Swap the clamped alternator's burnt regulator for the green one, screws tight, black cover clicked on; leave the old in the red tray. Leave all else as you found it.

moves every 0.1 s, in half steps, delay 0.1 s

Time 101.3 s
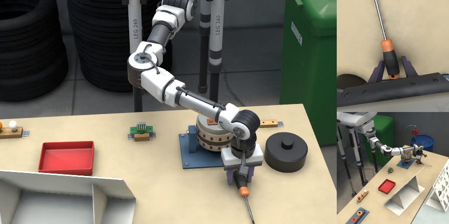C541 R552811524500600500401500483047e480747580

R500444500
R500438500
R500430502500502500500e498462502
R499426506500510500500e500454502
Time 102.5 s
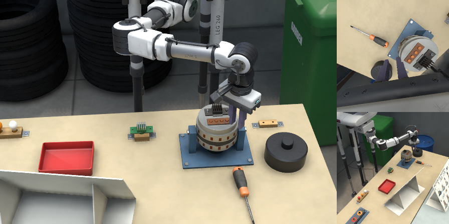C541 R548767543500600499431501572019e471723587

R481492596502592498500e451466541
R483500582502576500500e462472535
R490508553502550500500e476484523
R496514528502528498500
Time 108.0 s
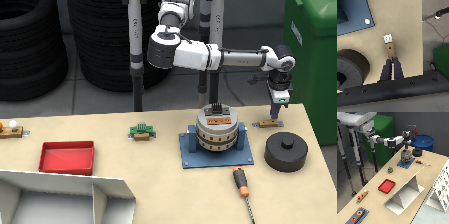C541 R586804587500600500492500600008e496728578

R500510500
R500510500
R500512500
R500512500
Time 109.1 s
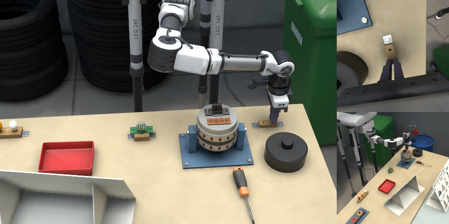C541 R586807587500600500492500600008e497731577

hold
hold
hold
hold
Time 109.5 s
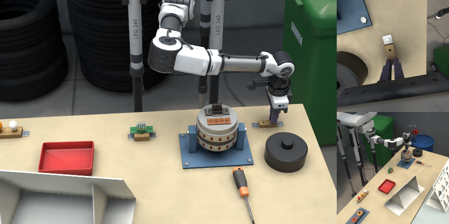C541 R586808587500600500492500600016e497731577

hold
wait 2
R496474499
R487446494e482464509
R462428484
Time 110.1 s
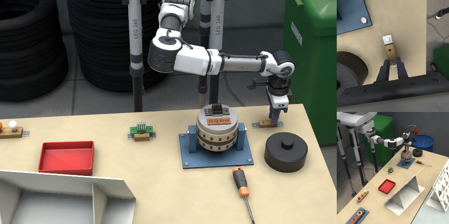C541 R586806587500600500492500600020e496730578

R435424474
R418422467500500500500
R415420464e415462537
R415418464e420460542
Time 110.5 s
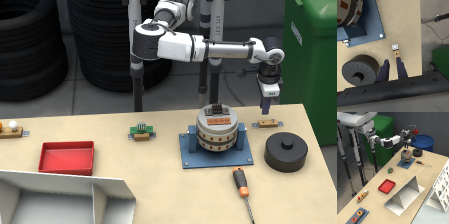C541 R574790582500600500492500600020e483722582

R415418464500500502500e424466545
R413424462e428476545
R411430462e432482548
R405446459e432492548
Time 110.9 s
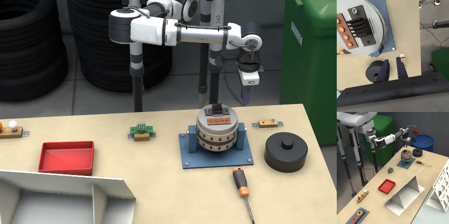C541 R556773574500600500492500600020e466715592

R401464458e436498549
R409482461
R426496468
R453510478
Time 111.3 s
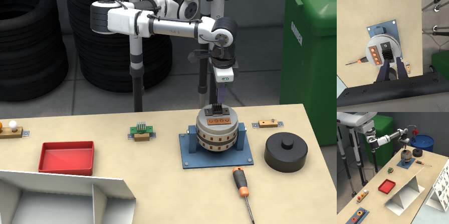C541 R536765566500600500492500600020e453715601

R474520488
R488528496
R496534499
R500538500e496512499
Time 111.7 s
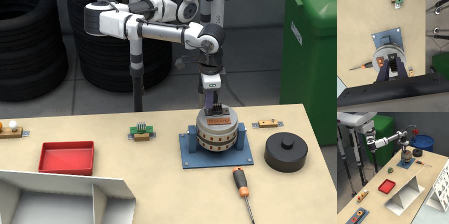C541 R529768563500600501492499600020e448719604

R500536498500500500480
R500520500
R500508500
R500500500
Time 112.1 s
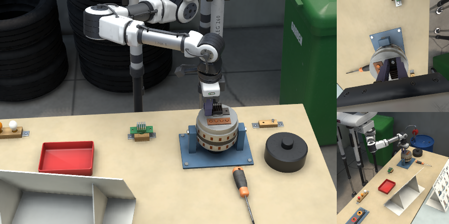C541 R529775562500600501492499600020e448721603

hold
hold
hold
hold
R500494500
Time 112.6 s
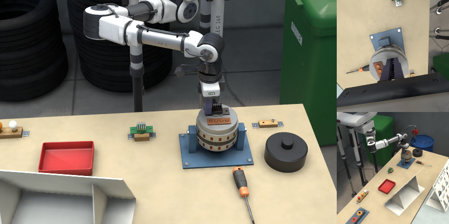C541 R529775562500600500492499600008e448721603

R500486500
R500478500
R500474500
R500468500
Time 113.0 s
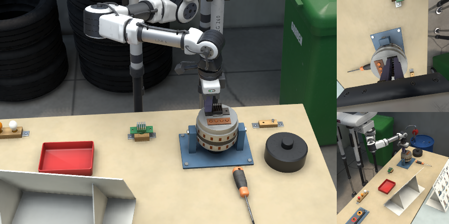C541 R529772562500600500492500600008e448720604

R502464500e506478503
R513458506
R530456515
R553464526
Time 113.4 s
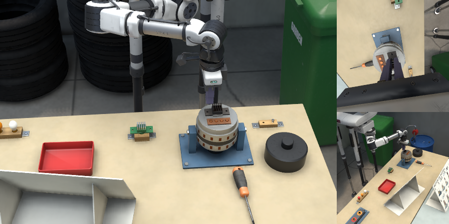C541 R531763563500600500492500600008e449716604

R570480533e543474474
R579518537e545486469
R579556539e548502463
R579578537
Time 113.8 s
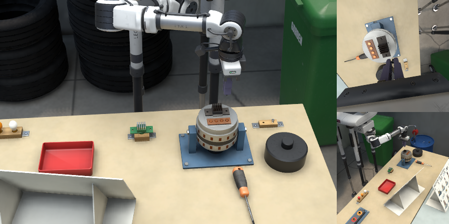C541 R546763570499600500492500600008e458712599

R579582537
R581582539
R579582539e568526456
R577580536e569524460
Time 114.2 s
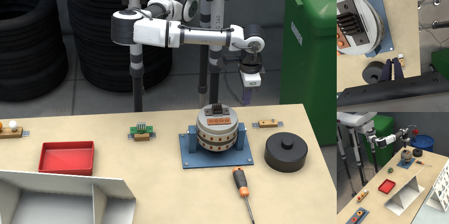C541 R562780579499600500492500600008e470716589

R574576534
R560564530
R543550521
R524540512
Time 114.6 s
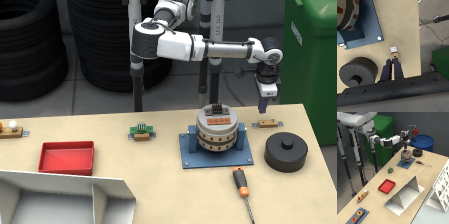C541 R576795585499600500492500600008e485722582

R510530504
R502518500
hold
hold
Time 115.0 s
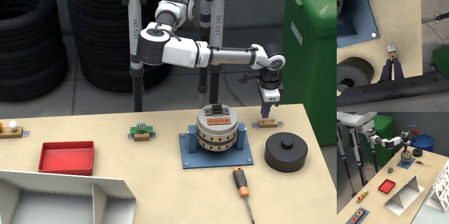C541 R578801586500600500492500600008e488726580

hold
R500500500
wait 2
R500510500e500498500
R498520502500502500500
R498520502
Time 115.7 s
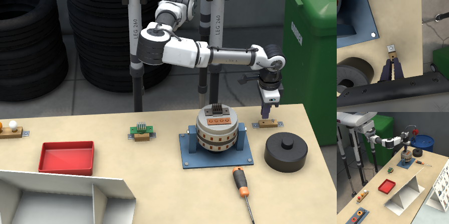C541 R578802586500600500492500600008e489726580

R500514500
R500512500
R500512500
R500512500
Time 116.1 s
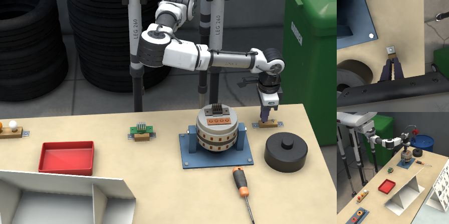C541 R578805587500600500493500600008e489728579

R500510500
R500506500
hold
hold
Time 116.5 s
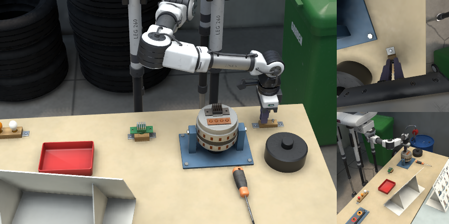C541 R578807587500600500493500600008e489729579

R500502500
R500506500500500500512
hold
hold
hold
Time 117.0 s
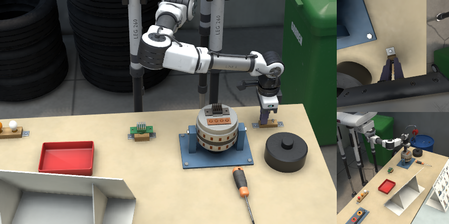C541 R578808587500600500493500600008e489729579

hold
hold
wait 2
R496474497500496500526
R489444492500486500500e480472509
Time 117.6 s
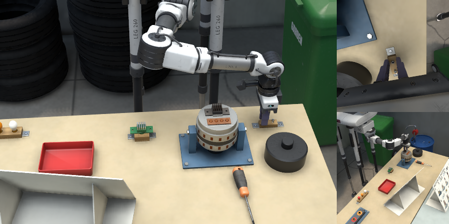C541 R578808587500600500493500600020e489729579

R465424480500460500500e454464519
R440420468500432500500e429466529
R423416460500414500500
R420412457498408500500
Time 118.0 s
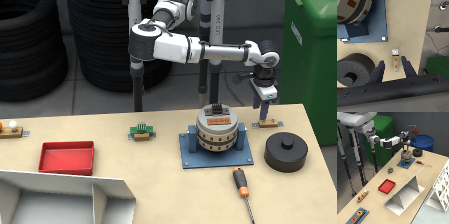C541 R571794583500600500466500594046e480723583

R420412455498408500500e427488539
R420414455500408502500e438490537
R418418455500406502500e444500534
R420428455500410502500e449508530
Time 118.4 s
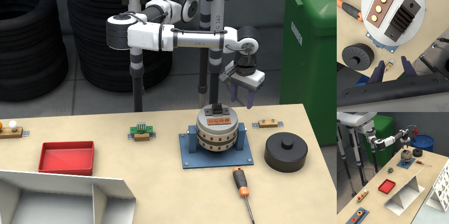C541 R554775573500600500416500554046e464721591

R426456458498424502500e457516526
R439488466500442502500e465524519
R459516477500464502500e476528510
R480528487500482500500e487524504
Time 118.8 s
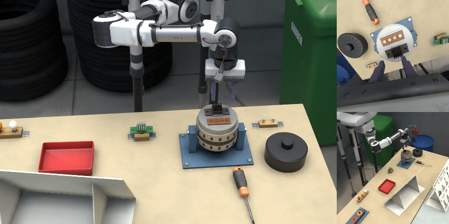C541 R539765565500600500400500501046e455724596

R493536495500492500500e494520501
R498538498500498500460e496518499
R502526500500500500460
R500510500500500500460
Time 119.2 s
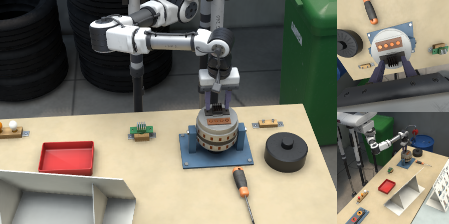C541 R536772563500600500400500492046e453729597

hold
hold
R500498500500500500468
hold
